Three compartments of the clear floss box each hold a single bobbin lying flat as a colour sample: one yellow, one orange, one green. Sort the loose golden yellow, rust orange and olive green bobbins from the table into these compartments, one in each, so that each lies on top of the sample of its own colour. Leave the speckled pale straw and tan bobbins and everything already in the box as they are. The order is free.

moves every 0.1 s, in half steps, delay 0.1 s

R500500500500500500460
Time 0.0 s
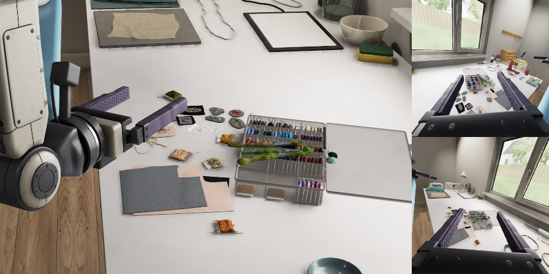C531 R485599440549507587587491451080e447524404 L457599587587507450453477415080e403521611

R506510506496498502460
R514526516488494502467
R524548528478488506500
R534568540468484508500
R540580546462482510500
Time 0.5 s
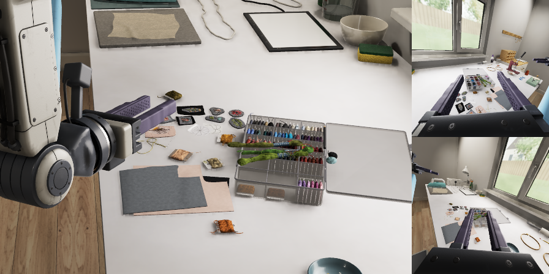C531 R489606444544518588590489458029e451524405 L457599587587507450453477415080e403521611

R544588550458480510500
R546590552458478512500
R546590552456478512500
R546590552456478512500
R546590550456480510500
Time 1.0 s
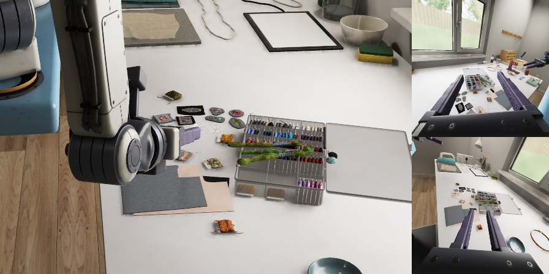C531 R497622453530543585595486474029e465524414 L457599587587507450453477415080e403521611

R546590550456480510500
R546590550456480510500
R546590552456478512500
R546590552456478512500
R548590552456478510500
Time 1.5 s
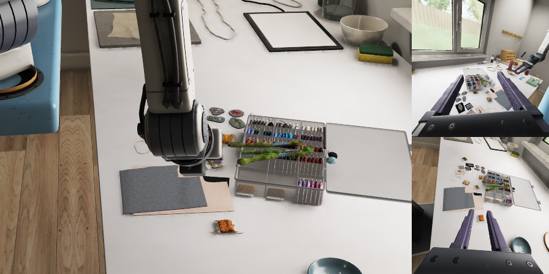C531 R506640463514568572599488492029e480526428 L457599587587507450453477415080e403521611

R546590550456480510500
R542594546456480510500
R536598540456480510500
R526598530460480510500
R518594520464482508500
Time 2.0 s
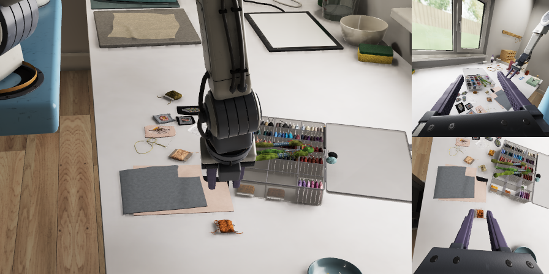C531 R513658472499586550600496509029e493533445 L457599587587507450453477415080e403521611

R510582510472486506500
R504566504
R502544500
R500524500
hold
